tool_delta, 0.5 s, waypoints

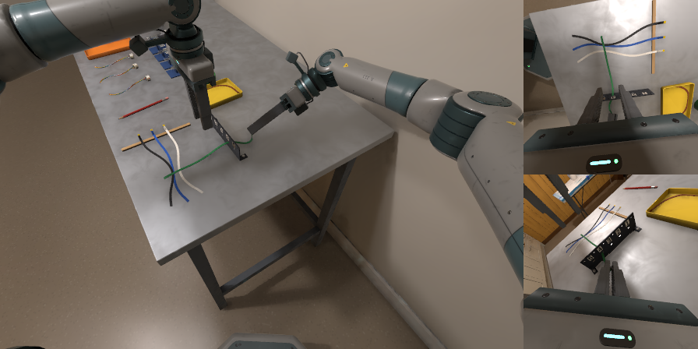R -24 512 570, -78 60 -20, 18 50 85, 6. L -144 423 507, 0 100 0, -54 0 84, 38. Camera 556, 0 79 62, 100 0 0

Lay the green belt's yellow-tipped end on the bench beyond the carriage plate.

R490511486509526410499 L500500500
